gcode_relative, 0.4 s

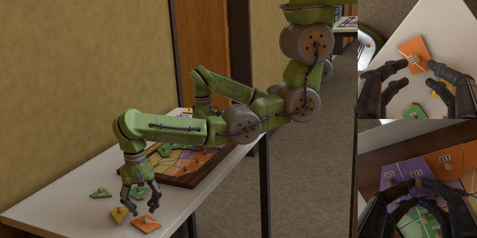R 475 -62 58, 0 -1 -100, 41 91 -1, 7, tips 18 -9 147, 18 14 147, -18 6 146, -18 -5 146. L 515 446 53, 0 -1 -100, 85 53 -1, 30, tips 18 23 146, 18 -23 146, -18 -23 146, -18 23 146. Base. Camera 11 1334 657, 36 -88 -32, -93 -35 -10

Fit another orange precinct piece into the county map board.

T1 G91 G1 X-0.4 Y-0.3 Z-4.4 A0.0 B0.0 C0.0 S0.0
T2 G91 G1 X-0.5 Y0.1 Z-2.9 A-0.2 B0.2 C-0.1 S30.1
